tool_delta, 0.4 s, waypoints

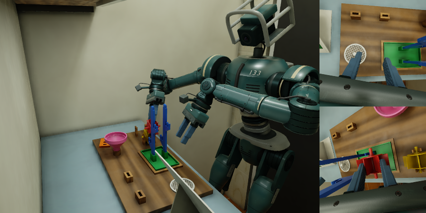R -36 403 1006, -14 85 -51, -39 43 82, 31. L 81 394 803, -48 87 -11, -24 -1 97, 46. Base. Camera 588, 0 32 95, 100 0 0

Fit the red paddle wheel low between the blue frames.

R494483516500500500496 L500500500501500499500 B500500500
